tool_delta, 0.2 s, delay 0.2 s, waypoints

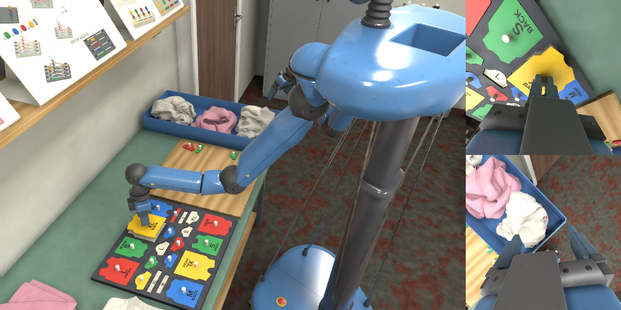R 238 878 1603, -26 91 34, 80 0 60, 94. L -295 1047 942, 0 100 0, -37 0 93, 11. Base. Camera 1105, 2 62 79, 100 -2 0

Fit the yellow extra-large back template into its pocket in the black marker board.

R500500500500498500500 L501500518500500500489 B500500500
